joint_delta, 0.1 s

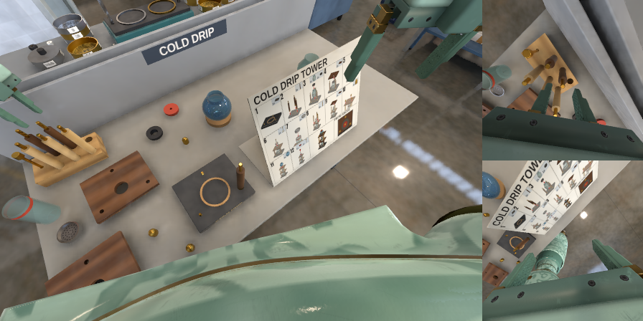R joints 124 72 -84 129 -117 136 19, 350 -306 1100, 0 0 -100, -18 -98 0, 110. L joints 107 42 -119 47 -96 91 -144, 613 454 909, 0 0 -100, 88 -47 0, 40. Torso joints 280. Base. Camera 152 -15 1295, 45 -11 -89, -24 -97 0

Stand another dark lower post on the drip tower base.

L481496505490504485502500 B500500500
